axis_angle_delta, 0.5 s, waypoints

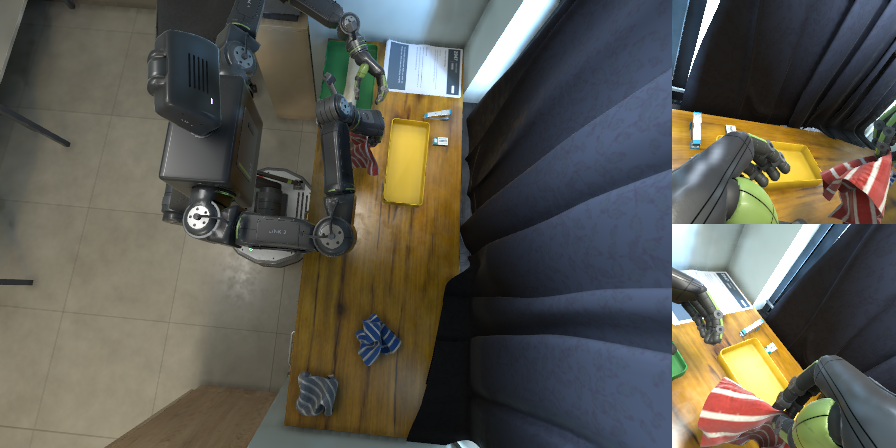R 418 101 1011, -1 0 -100, 94 35 -1, 0, tips 15 44 123, 21 55 126, 4 55 124, -13 50 122, -28 52 109. L 420 259 941, -13 -90 -41, -99 13 2, 50, tips 15 -15 125, 21 -80 126, 4 -80 125, -13 -79 122, -28 -82 110. Base. Camera 367 -360 1922, -2 20 -98, 100 8 0

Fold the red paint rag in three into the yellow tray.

right position: 0.0 0.0 0.0; thumb: 0.2 1.6 -0.7; index: -0.1 -1.3 -0.5; middle: 0.0 -0.4 -0.2; ring: 0.0 0.1 0.0; little: 0.0 0.0 0.0
left position: 0.8 -4.3 -0.3; rotation: -0.90 0.16 -0.41 20.3; gripper: 3.7; thumb: 0.0 -1.0 -0.1; index: 0.0 0.7 -0.1; middle: 0.0 0.5 -0.1; ring: 0.0 0.6 0.0; little: 0.0 0.6 0.0
base: 0.0 0.0 0.0
